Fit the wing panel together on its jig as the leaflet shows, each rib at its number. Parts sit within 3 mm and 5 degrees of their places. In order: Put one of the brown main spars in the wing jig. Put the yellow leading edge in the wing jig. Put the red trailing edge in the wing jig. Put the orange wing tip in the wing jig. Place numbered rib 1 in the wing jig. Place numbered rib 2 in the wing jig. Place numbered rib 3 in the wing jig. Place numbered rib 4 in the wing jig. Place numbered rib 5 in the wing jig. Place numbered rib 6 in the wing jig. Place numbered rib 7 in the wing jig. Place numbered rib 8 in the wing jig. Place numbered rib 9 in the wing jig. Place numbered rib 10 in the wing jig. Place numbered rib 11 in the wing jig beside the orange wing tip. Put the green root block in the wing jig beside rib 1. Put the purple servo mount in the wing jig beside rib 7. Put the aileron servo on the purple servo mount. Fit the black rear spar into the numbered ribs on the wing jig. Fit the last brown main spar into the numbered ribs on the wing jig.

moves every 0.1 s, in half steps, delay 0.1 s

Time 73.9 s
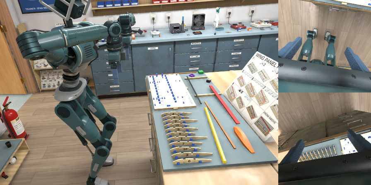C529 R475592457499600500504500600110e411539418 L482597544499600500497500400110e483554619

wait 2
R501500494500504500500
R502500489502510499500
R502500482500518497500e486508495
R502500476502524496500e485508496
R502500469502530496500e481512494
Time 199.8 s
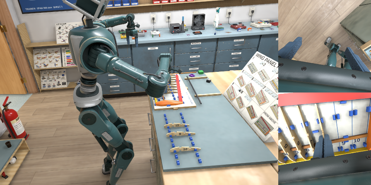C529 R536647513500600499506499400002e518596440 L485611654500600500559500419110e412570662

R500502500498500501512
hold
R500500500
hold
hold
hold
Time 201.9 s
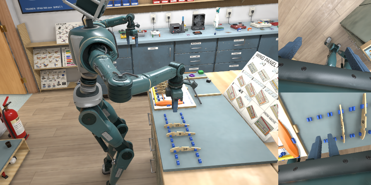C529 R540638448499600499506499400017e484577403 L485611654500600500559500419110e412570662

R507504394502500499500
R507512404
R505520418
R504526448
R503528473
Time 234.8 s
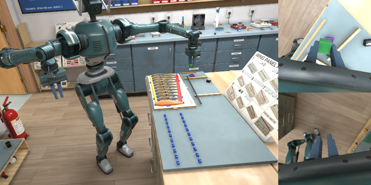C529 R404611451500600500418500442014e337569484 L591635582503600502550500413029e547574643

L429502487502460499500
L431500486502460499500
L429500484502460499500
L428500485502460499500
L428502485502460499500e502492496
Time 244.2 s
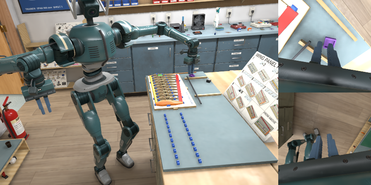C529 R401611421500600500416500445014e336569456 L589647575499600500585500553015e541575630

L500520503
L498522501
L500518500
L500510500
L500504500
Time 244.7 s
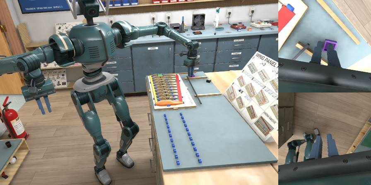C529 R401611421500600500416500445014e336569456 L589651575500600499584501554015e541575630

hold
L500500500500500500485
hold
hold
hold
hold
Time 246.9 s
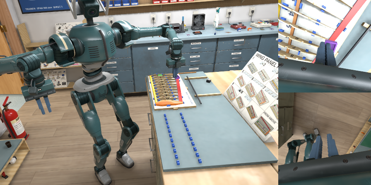C529 R401611421500600500416500445014e336569456 L553636538498600506597500524002e550575610

L432502426501518502500
L436506432501516502500
L443510442503514500500
L463516462503510500500
L482520481
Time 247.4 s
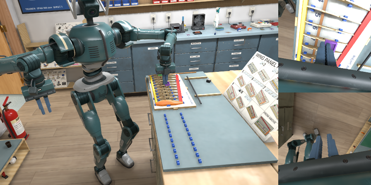C529 R401611421500600500416500445014e336569456 L535637520499600509600500508002e554578588

L495516494498502501500
L499506498
hold
hold
L500504500e500494497
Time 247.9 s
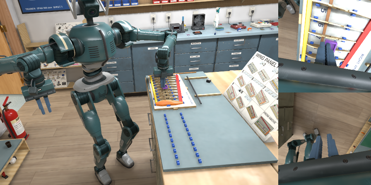C529 R401611421500600500417500445014e336569456 L533640517499600509600501506002e553580585

L500510500501502502500
L500512500
L500510500
L499506498
L499504496
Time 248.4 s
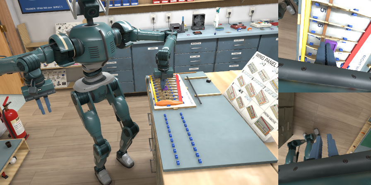C529 R401611421500600500416500445014e336569456 L533642517498600510600502505002e553580584

L500504497497500500500
L500506500492500499500
L500510503486500498500
L502512503483500500500
L501514502488500501500
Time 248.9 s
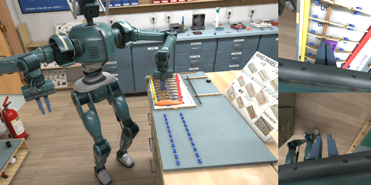C529 R401611421500600500416500445014e336569456 L532644517499600503600501505002e553581587

L501514502
L500514500
L500512500
L500510500
L500508500
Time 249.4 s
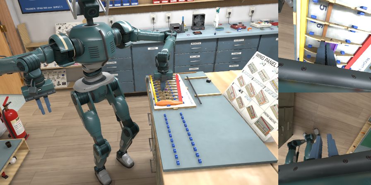C529 R401611421500600500416500445014e336569456 L533647517498600499600502505002e553582590

L500506500
hold
hold
hold
L500500500500500500513
hold
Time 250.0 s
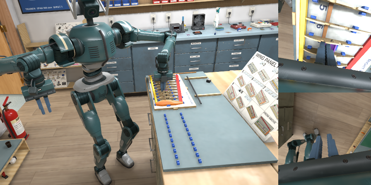C529 R401611421500600500416500445014e336569456 L533648517498600499600502505002e553583590

hold
hold
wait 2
L500476500
L504456502500498500500
L528452512500490500500
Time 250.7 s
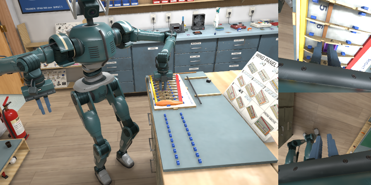C529 R401611421500600500416500445014e336569456 L533646517498600499600502505015e553582590

L556462523500482500500
L581476533500476500500
L594488538502474499520
L604496541502472499500
L606498542500470500500
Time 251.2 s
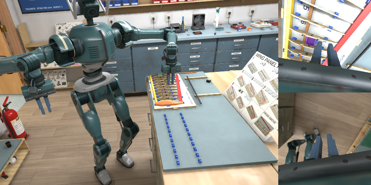C529 R401611421500600500416500445014e336569456 L548638523499600499598501521017e553578599

L606500544500468500500e494492529
L606500544502468499500e497490517
L608500543502468499500e499492508
L606500542500468497500
L606498542499468498500
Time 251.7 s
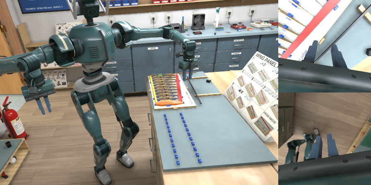C529 R401611421500600500416500445014e336570456 L576638534499600500588501548035e552577605

L605500543500470500500
L601502541502470499500
L597506539502472499500
L586514534502476499500
L574524528502478499500
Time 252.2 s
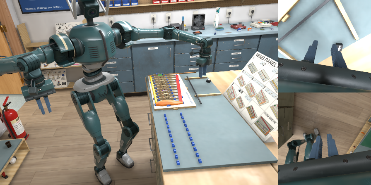C529 R401611421500600500416500445014e336569456 L603638545499600500572501570035e553577600

L547530518500486497500
L522532506
L506520501
L502508499500500500500
hold
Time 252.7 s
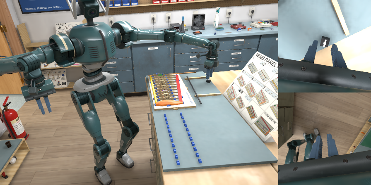C529 R401611421500600500416500445014e336569456 L614644550500600500564500577035e553580592

hold
L499504498500502500500
L499510498500504500500
L499520498500504500500
L500526500
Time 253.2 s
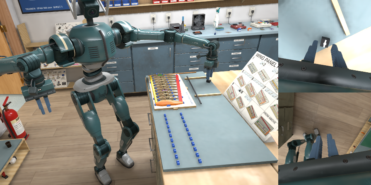C529 R401611421500600500416500445014e336569456 L614645549499600500565500576035e553580592

L500524500
L500516500
L500508500
hold
hold
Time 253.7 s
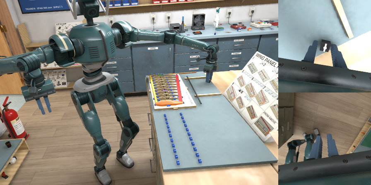C529 R401611421500600500416500445014e336569456 L614650549499600500565500576035e553582591

L500500500499500498465
hold
hold
hold
hold
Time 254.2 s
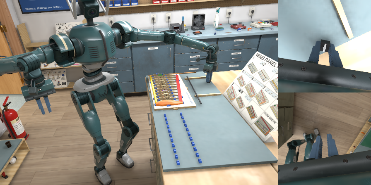C529 R401611421500600500416500445014e336569456 L614650550500600500565500576021e553582592

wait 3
L499478498
L496454498500502500500
L478440494500506500500
L457442484501512502500
L434456474501520502500
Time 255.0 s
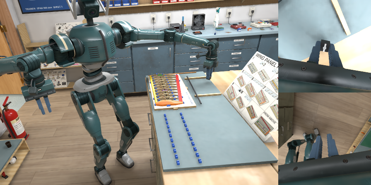C529 R401611421500600500416500445014e336569456 L613643549500600499567500575021e553579595

L417472464500524500500
L404488459500528500500
L397494456500530500500e496492522
L394500456501532502500e498492511
L393502454500532503500
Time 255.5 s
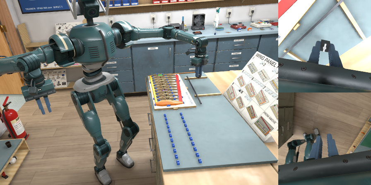C529 R401611421500600500416500445014e336569456 L591636540501600500581499558021e552576604

L393502454500532503500
L393502454498532501500
L393502454500532500500
L394502453501530502500
L398504455500530503500
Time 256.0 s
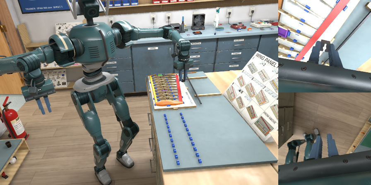C529 R401611421500600500416500445014e336569456 L563636528501600500595499532021e552576603

L404508459498528501500
L413514464500526500500
L425520468500522500500e504506458
L452528478501514502500
L477528489498506501500
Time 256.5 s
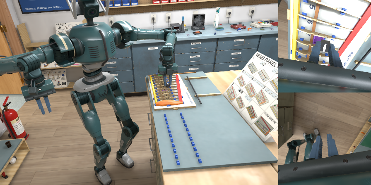C529 R401611421500600500416500445014e336569456 L539639518500600500600500509021e553579592

L493520497
hold
hold
L501504502501502502500
L502506503
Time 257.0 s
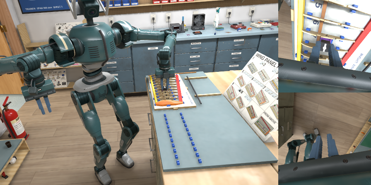C529 R401611421500600500416500445014e336569456 L536643517500600499600500506021e553580590

L502508503
L501508502501500502500
L500508500
L500508500500500500500
L502508499
